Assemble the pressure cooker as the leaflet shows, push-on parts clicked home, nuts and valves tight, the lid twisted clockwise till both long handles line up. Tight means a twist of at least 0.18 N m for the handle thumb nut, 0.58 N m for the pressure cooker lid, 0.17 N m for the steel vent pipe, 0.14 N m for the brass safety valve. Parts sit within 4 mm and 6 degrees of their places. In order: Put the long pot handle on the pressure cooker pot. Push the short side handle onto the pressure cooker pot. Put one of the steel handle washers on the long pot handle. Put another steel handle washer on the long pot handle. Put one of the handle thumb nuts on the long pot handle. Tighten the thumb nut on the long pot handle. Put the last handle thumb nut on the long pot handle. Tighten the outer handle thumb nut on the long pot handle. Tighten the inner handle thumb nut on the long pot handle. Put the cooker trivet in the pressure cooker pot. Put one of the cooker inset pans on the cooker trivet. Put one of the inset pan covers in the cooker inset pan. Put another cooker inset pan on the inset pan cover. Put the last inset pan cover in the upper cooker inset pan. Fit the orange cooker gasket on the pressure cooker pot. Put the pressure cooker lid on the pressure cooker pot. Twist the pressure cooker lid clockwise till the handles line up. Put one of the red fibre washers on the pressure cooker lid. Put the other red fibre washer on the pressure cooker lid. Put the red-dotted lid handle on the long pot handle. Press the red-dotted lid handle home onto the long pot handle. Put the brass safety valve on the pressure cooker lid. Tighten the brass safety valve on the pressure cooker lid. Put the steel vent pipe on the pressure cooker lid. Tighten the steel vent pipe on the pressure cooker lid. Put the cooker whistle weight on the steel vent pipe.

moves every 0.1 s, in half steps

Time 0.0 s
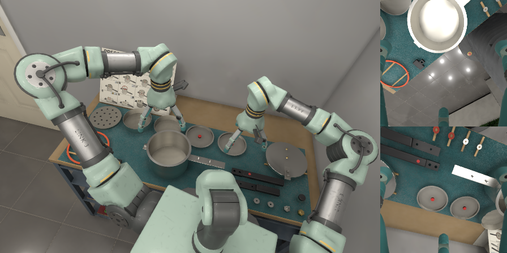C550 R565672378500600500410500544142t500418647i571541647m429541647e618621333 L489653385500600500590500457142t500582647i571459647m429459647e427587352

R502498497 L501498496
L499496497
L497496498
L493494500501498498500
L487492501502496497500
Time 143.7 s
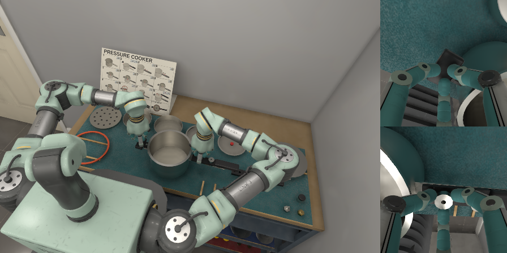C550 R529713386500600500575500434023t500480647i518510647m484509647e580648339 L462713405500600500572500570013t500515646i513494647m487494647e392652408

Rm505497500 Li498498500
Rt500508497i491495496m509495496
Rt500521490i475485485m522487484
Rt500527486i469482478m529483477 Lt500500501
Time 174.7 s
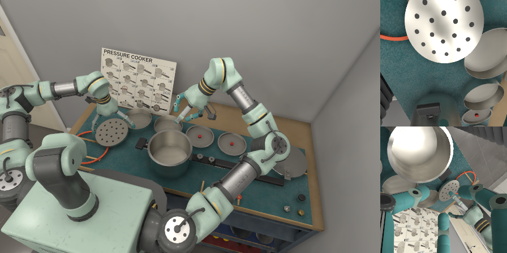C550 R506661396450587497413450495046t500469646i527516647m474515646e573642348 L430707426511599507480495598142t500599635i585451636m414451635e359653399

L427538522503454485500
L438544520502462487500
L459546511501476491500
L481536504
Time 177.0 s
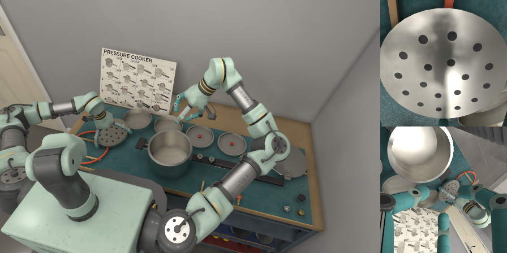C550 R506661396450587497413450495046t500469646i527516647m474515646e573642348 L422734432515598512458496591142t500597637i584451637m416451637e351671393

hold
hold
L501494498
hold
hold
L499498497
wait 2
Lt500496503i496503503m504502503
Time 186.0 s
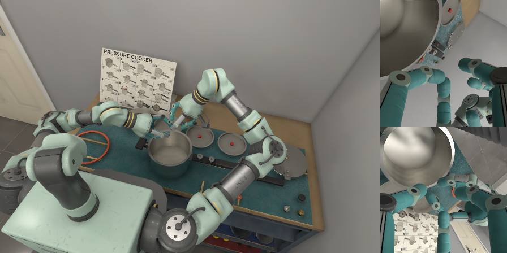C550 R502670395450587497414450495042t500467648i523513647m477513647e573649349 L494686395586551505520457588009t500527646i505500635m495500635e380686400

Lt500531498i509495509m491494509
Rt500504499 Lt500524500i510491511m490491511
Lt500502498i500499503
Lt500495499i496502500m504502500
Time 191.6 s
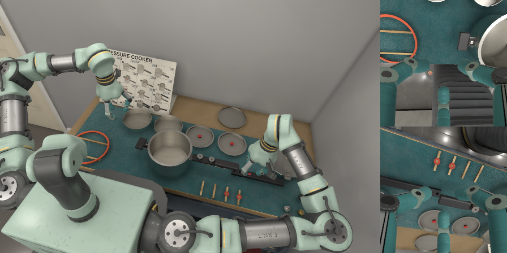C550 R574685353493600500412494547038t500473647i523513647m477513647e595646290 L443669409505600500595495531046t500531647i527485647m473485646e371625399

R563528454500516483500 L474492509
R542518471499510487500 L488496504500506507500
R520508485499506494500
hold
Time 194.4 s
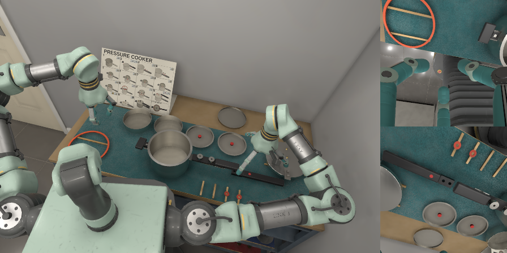C550 R580688371499600500405499531142t500391627i593554630m407553631e607649307 L428669399500600500588500548046t500531647i527485647m473485646e364621375

B496471566
B497475555
B497482541
B498490523
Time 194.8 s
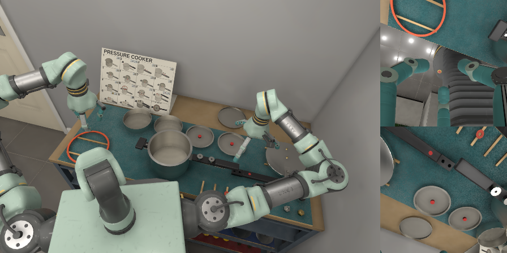C550 R576689386499600500402499517142t500391627i593554630m407553631e612649328 L422669393500600500580500560046t500531647i527485647m473485646e362621357

B498495512
B496494517
B492488533
B489481550
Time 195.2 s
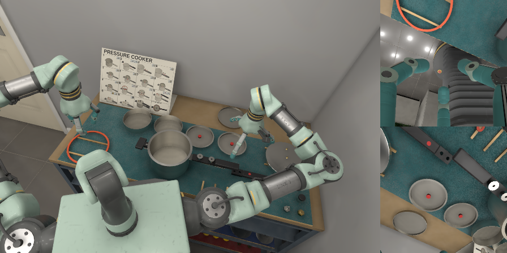C550 R571688391500600500401500511142t500391627i593554630m407553631e613649335 L417669387500600500576500565046t500531647i527485647m473485646e361621349

B486476562
B484474571
R501498498 B484473573
B485473570
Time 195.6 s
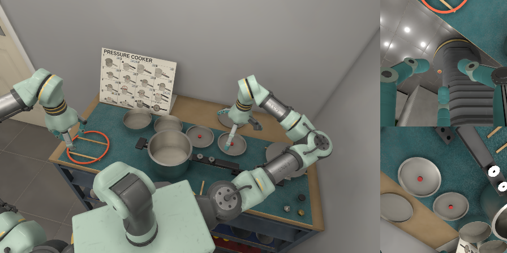C550 R562688403499600500400499491142t500391627i593554630m407553631e612649355 L412669370500600500562500579046t500531647i527485647m473485646e362621323

B486476562
B488481551
B492488535
B496494518
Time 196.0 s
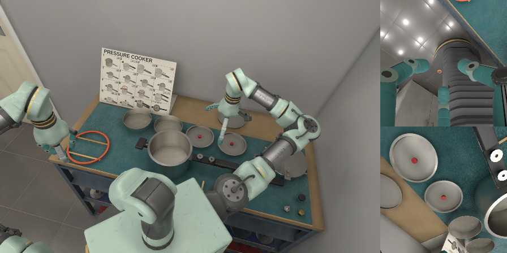C550 R554688411499600500402499479142t500391627i593554630m407553631e609649372 L409669358500600500551500586046t500531647i527485647m473485646e367621303

B497497512
B492495521
B486490539
B480485555
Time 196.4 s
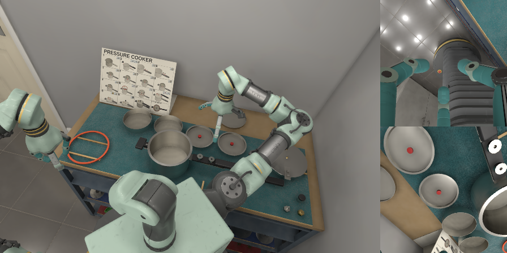C550 R547688414500600500404500471142t500391627i593554630m407553631e607649377 L406670350500600500544500590046t500531647i527485647m473485646e369621294

B476482566
B474480572
B474480573
B476482569
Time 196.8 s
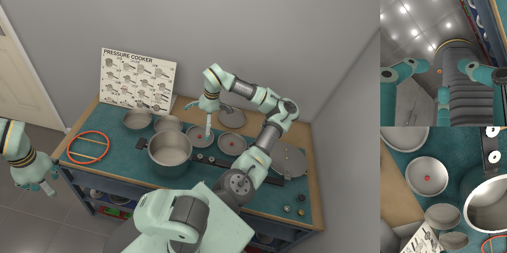C550 R533688416499600500412499453142t500391627i593554630m407553631e598649392 L407669326500600500526500597046t500531647i527485647m473485646e380621265

B480485559
B485488545
B490493528
hold
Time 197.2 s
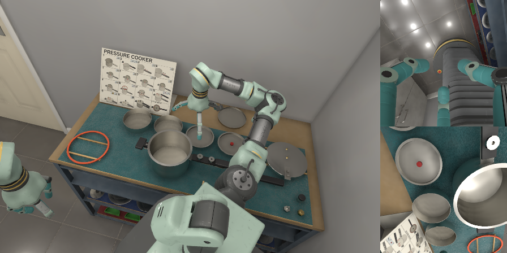C550 R523688417500600500418499443142t500391627i593554630m407553631e589649402 L409669313500600500515500599046t500531647i527485647m473485646e391621246

hold
hold
hold
hold
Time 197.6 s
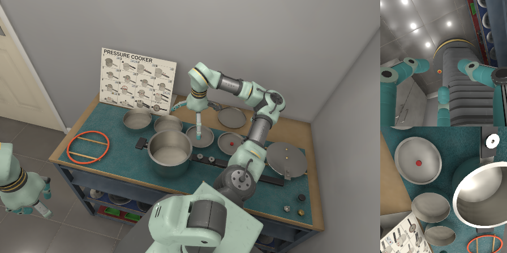C550 R523688417500600500418500443142t500391627i593554630m407553631e589649402 L408669313500600500515500599046t500531647i527485647m473485646e391621246

hold
hold
hold
hold
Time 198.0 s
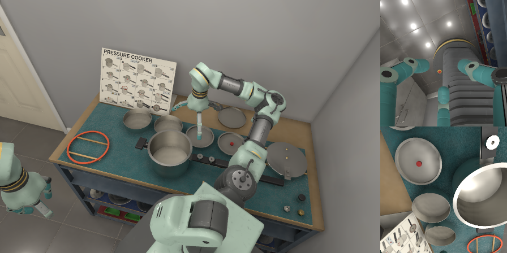C550 R523688417500600500418500443142t500391627i593554630m407553631e589649402 L409669313500600500515500599046t500531647i527485647m473485646e391621246

R512502508500502500500t500505504i495497503m505497503
R527510521
R551522542500506500500t500505504i495497503m505497503
R570532560500508500500t500505504i497498502m503498502
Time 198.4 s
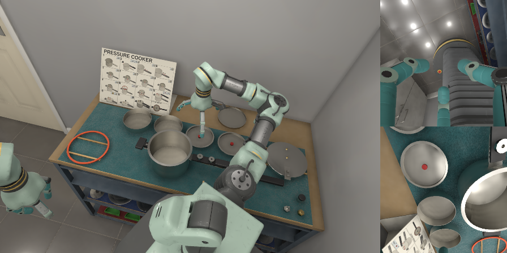C550 R528691421500600499416499445142t500397632i587550634m413550634e592650400 L408669313500600500515500599046t500531647i527485647m473485646e391621246

R586540576500510500500t500505504
R593544583501512498500t500505504i491495506m509495506
R597544585503512499500t500502502i499500501m501500501
R598544587503512499500t500505503i492496505m508496505
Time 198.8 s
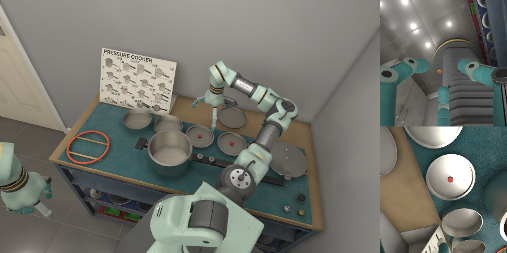C550 R545699437500600499413499451142t500402636i583548637m417548637e600652395 L409669313500600500515500599046t500531647i527485647m473485646e391621246

R600546588503510499500t500499500i503502498m497502498
R600546588501510498500t500499499
R597546588501512498500
R596546587501512498500
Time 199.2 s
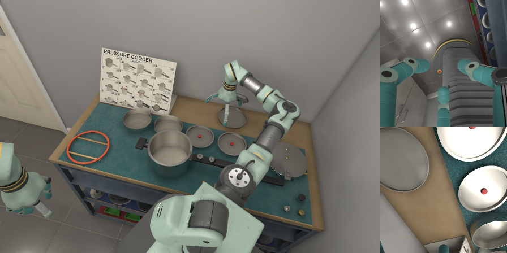C550 R563708453500600499410499457142t500401635i585549636m415549636e602653393 L409669313500600500515500599046t500531647i527485647m473485646e391621246

R589550583503510499500
R581552577503508499500
R566554570
R553554561
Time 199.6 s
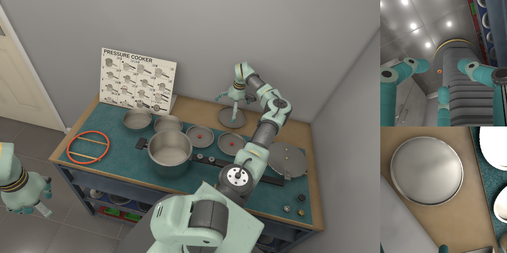C550 R578718466500600499408499461142t500401635i585549636m415549636e596653398 L409669313500600500515500599046t500531647i527485647m473485646e391621246

R539546546503502499500
R525534531
R513516516
hold
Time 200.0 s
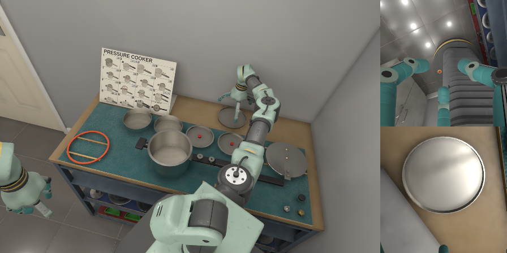C550 R582724472500600500407500462142t500401635i585549636m415549636e588656402 L408669313500600500515500599046t500531647i527485647m473485646e391621246

hold
hold
R499512497t500502502i499499501m501499501
R498530496t500504502i494496504m506496504
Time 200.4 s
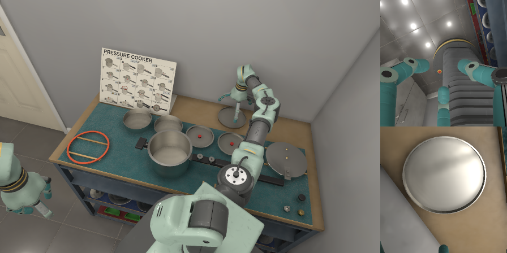C550 R582726472500600500407500462142t500402636i585549636m415549636e588656402 L408669313500600500515500599046t500531647i527485647m473485646e391621246

R499554494t500502502i499499501m501499501
R499566494t500506503i492495505m508495505
R499564494t500499500i502501499m498501499
R499552494
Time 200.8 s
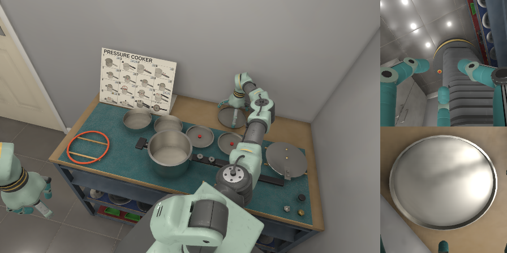C550 R582737472500600500408500462142t500405638i581546639m419546639e586660403 L408669313500600500515500599046t500531647i527485647m473485646e391621246

R501536496
R501524496
R499512497m499501499
hold
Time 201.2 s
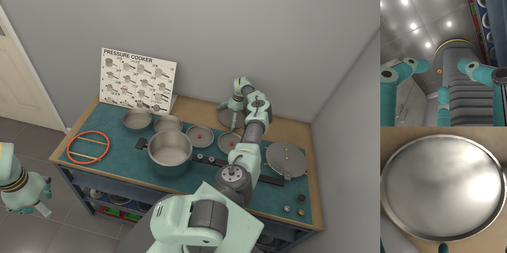C550 R582742472500600500407500462142t500403637i584548637m416548637e584662404 L408669313500600500515500599046t500531647i527485647m473485646e391621246

hold
hold
R501496496t500504503i497498503m503498503
Rt500505504i496498504m504498504
Rt500505504i495498504
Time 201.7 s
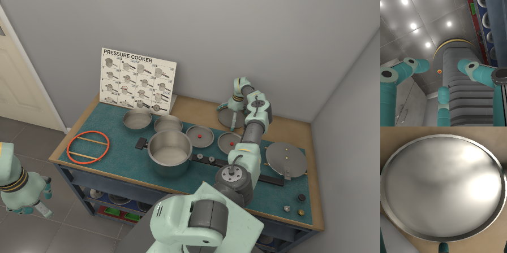C550 R582742472500600500407500462142t500407640i581547640m418547639e584662404 L408669313500600500515500599046t500531647i527485647m473485646e391621246

Rt500505503i494497504m505497504
Rt500505503i494496504m506496504
Rt500504503i494497504m506496504
Rt500499499i499500500m506497503
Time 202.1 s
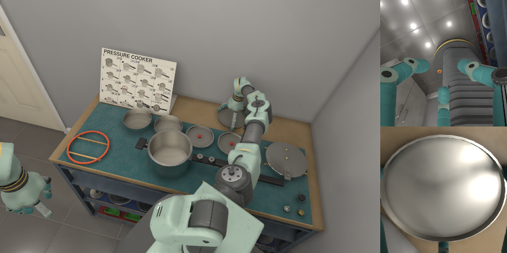C550 R582742472500600500407500462142t500411643i577545643m423544643e584662404 L408669313500600500515500599046t500531647i527485647m473485646e391621246

Rt500500499i498499501m502499501
Rt500506502i490494504m509495504
Rt500514505i481489507m516491506
Rt500517506i476486508m522487507
R499492497
R499488497i478486508
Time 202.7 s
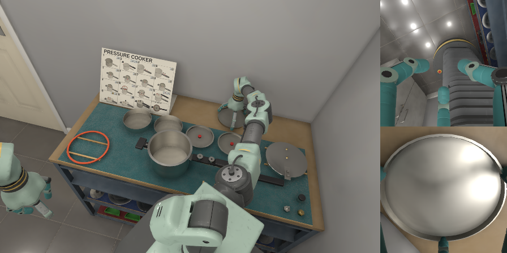C550 R582742472500600500408500462142t500412643i575544643m426542644e584662404 L408669313500600500515500599046t500531647i527485647m473485646e391621246

R499480497m520489507
R501476496
R501472496
R501474496
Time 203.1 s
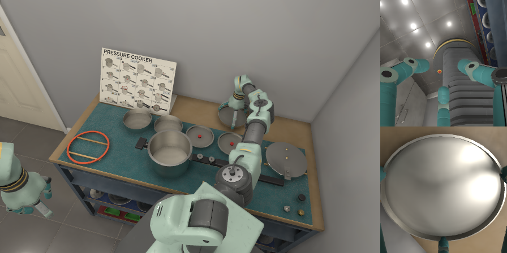C550 R582738472500600500407500462142t500412643i575543644m426542644e585661403 L409669313500600500515500599046t500531647i527485647m473485646e391621246

hold
R499490497
hold
Rt500516506i479485508
hold
R499494494
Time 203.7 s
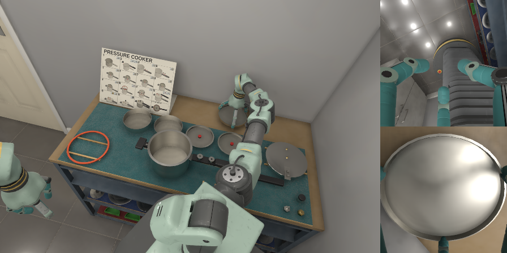C550 R582737472500600500407500462142t500412643i575543644m426542644e586660403 L408669313500600500515500599046t500531647i527485647m473485646e391621246

R496488488
R494480481
R487472467m518489506
R480472455
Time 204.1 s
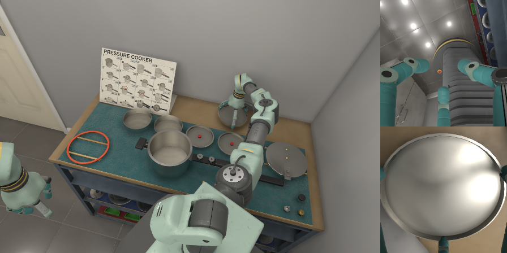C550 R581735470500600500407500462142t500412643i576543644m426542644e590658401 L408669313500600500515500599046t500531647i527485647m473485646e391621246

R471478436
R464486425
R458490416
R457492415
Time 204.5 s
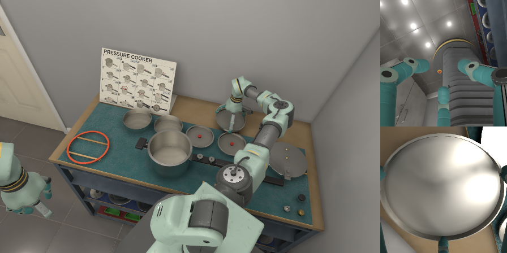C550 R575733458500600501407501462142t500412643i575543644m426542644e601654394 L409669313500600500515500599046t500531647i527485647m473485646e391621246

R457494415t501518506i479486507
R457496415
R458496416
R459494419e522498481
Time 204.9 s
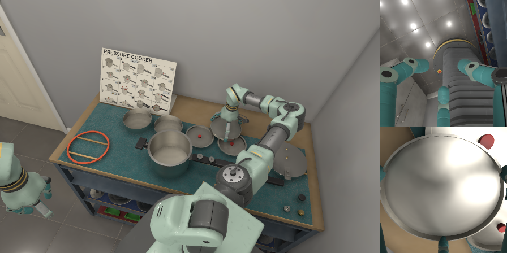C550 R567732443500600501407501462142t500412643i575543644m426542644e607651389 L408669313500600500515500599046t500531647i527485647m473485646e391621246

R465494430
R470494441
R479496456
R485496468
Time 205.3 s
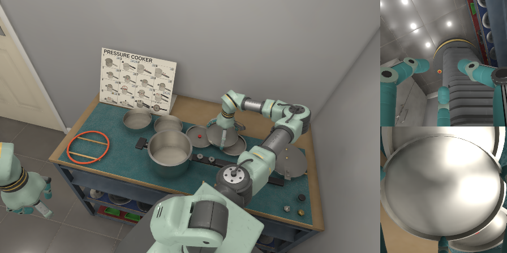C550 R561732432500600501407500462142t500412643i575543644m426542644e610650386 L409669313500600500515500599046t500531647i527485647m473485646e391621246

R492496483
Rt501518506i479485507m517489506
R501496496
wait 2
R498496499500498500500
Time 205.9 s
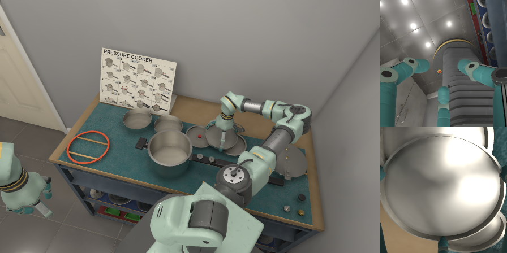C550 R560732430500600500407500462142t500412643i575543644m426542644e610650386 L409669313500600500515500599046t500531647i527485647m473485646e391621246

B501500498
R494496501 B501501496
R492496502500498500500 B502502494
R486496503500496500500 B502502492
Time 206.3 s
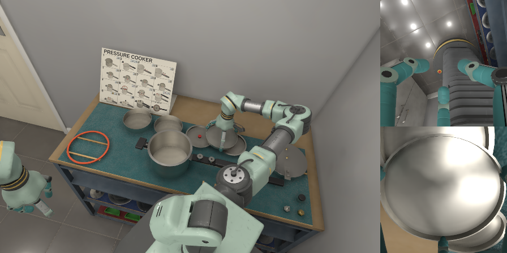C550 R560732430500600500408500462142t500412643i575543644m426542644e610650385 L408669314500600500516500599046t500531647i527485647m473485646e391622247

R483496503500494500500 B503502490
R479496505500494500500t501519506i480485507m516489506 B504503488
R478496507502494501500t501519506 B505504487
R474496506503494499500t501519506 B505504485
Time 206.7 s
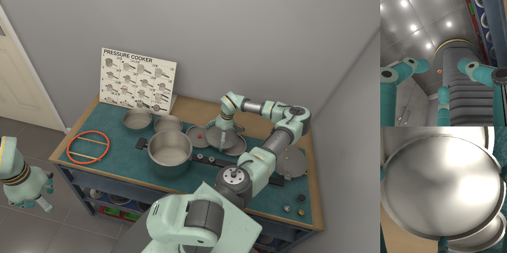C550 R560732430500600500408500462142t500412643i575543644m426542644e610651385 L408669318500600500519500598046t500531647i527485647m473485646e388622251

R471496507501492498500t501519506 B505504483
R468496507500492500500t501519506i481484507 B506504481
R469496510500490500500t501519506 B507504480
R466496511500490500500t501519506 B507505479
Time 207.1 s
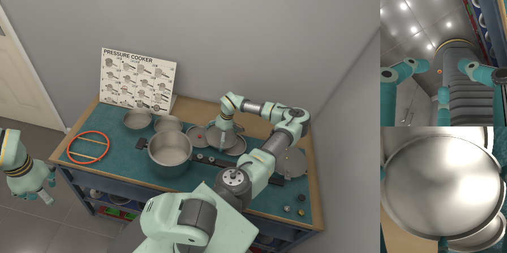C550 R560732430500600500408500462142t500412643i575542644m426542644e609652384 L407669323500600500524500597046t500531647i527485647m473485646e384621258

R463496511500490500500t501519506 B507505477
R462496510500490500500t501519506 B508506476
R462496510502488501500t501519506 B508506475
R458496512502488501500t501519506 B508506475
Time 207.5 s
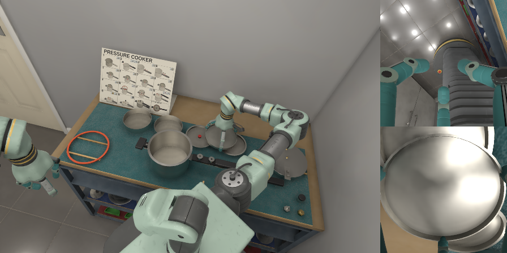C550 R560732430500600500408500462142t500412643i575542644m426542644e608654382 L407669331500600500530500595046t500531647i527485647m473485646e380621267

R458496512500488500500t501519506 B508506475
R458496512500488500500t502519506 B509506474
R458496512500488500500t502519506 B509506474
R457496514502488501500t502519506m515490506 B509506474
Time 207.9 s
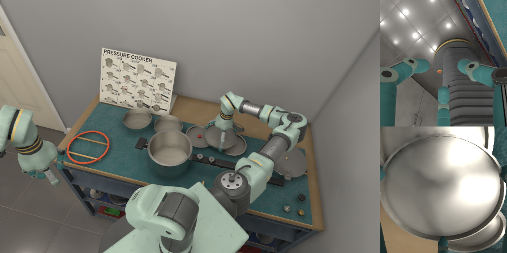C550 R560732430500600500408500461142t500412643i575542644m426542644e607656381 L407669339500600500537500593046t500531647i527485647m473485646e375621277

R457496514500488500500t502520506 B508506474
R458496512500488500500t502520506 B508506474
R458494512500488500500t502520506e466506532 B508506474
R458496512502488501500t502519506e467504531 B508506475
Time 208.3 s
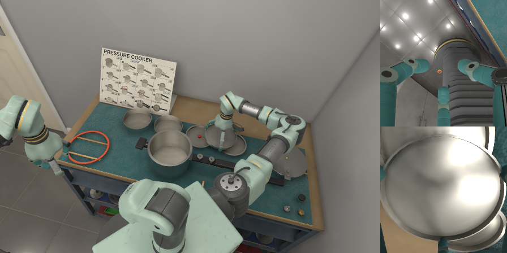C550 R559732430500600500408500461142t500412643i575543644m425542644e606658380 L408669347500600500544500590046t500531647i527485647m473485646e372621288

R460496512501490498500t502519506e468502529 L499498497 B508506476
R462496510501490498500t502519506 B508505477
R464496510500490500500t502520506 B507505478
R464496510502490501500t502520506 B506505480
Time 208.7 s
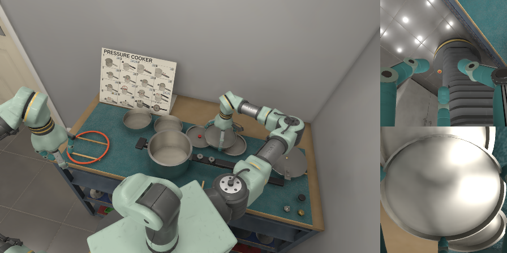C550 R559732431501600500408501461142t500412643i575543644m425542644e604658379 L410669355500600500549500587046t500531647i527485647m473485646e369621298

R468496507500492500500t502520506 B506505481
R469494506500492500500t502520506 B506504482
R473494508500492500500t502520506 B506504484
R476496507t502520506 B505503486
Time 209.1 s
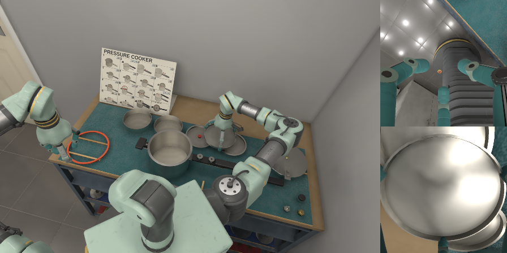C550 R559732431500600500408500461142t500412643i575543644m425542644e603659378 L411669360500600500554500584046t500531647i527485647m473485646e368621305

R479496505500494500500t502520506 B504503487
R482496502t502520506m515490505 B503502489
R486496500500496500500t502520506 B503502491
R487496501t502520506 B502502494
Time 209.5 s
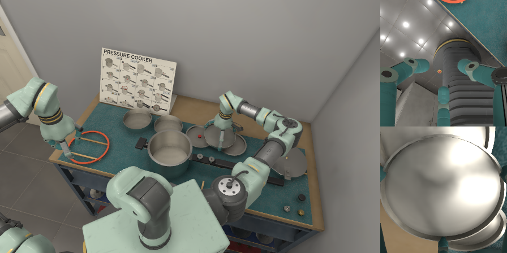C550 R558732431500600500408500461142t500412643i575543644m426542644e602659377 L412669364500600500556500583046t500531647i527485647m473485646e367621310

R492496502501498498500t502520506 B501502495
Rt502520506m514490506
R510496492t502520506
Rt502520506 B501500499
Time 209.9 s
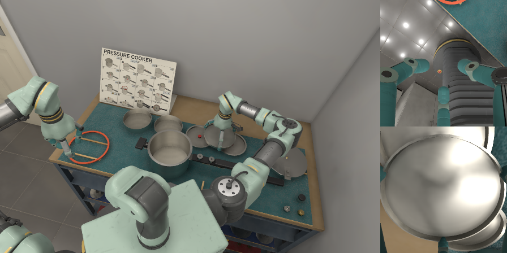C550 R558732431501600500408501461142t500412643i575543644m425542644e602660377 L412669364500600500557500582046t500531647i527485647m473485646e367621311

R508496496t502520506 B501501497
R494496501t502520506 B501502494
R488496507500498500500t502520506 B501503492
R484494506502496501500t502520507 B502503490
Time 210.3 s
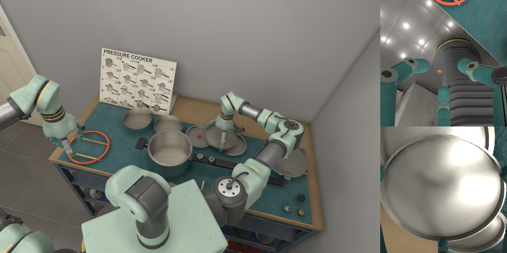C550 R560732430501600500407501462142t500412643i575543644m425542644e603660375 L413669366500600500558500581046t500531647i527485647m473485646e367621313

R482494509502494501500t502520507 B502504489
R480496511500494500500t502520507 B502504487
R478498511500494500500t502520506 B502505485
R475496512500492500500t502520506 B503505483
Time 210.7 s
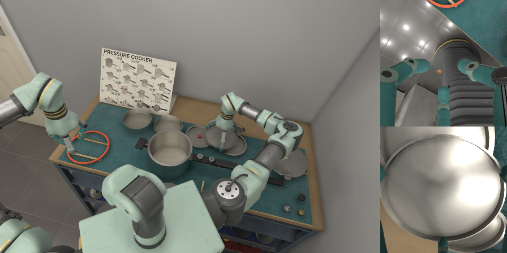C550 R561732430500600500408500462142t500412643i575543644m425542644e602660374 L414669369500600500561500579046t500531647i527485647m473485646e366621318

R473496515500492500500t502520506 B503506481
R470494519500490500500t502520506 B504507480
R468496519500490500500t502520506 B504508479
R466494518502490501500t502520506 B504508478
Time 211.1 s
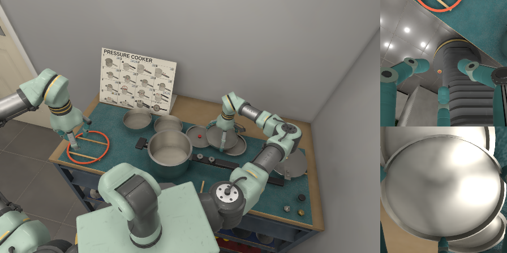C550 R561732430500600500408500462142t500412643i575543644m425542644e600661372 L416669373500600500565500576046t500531647i527485647m473485646e365621325

R463496518501490498500t502520506 B504507477
R465496520501490498500t502520506 B504508476
R463496523500490500500t502520506 B504508475
R463496523500490500500t502520506 B504509475
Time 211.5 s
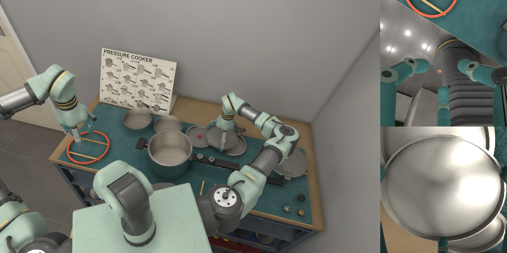C550 R561732430500600500407500462142t500412643i575543644m425542644e597661370 L419669378500600500570500571046t500531647i527485647m473485646e365621334

R458494522502488501500t502520506 B504508474
R458496522500488500500t502520506 B504509474
R460496523502488501500t502520506 B505509473
R460496523500488500500t502520506 B505509474
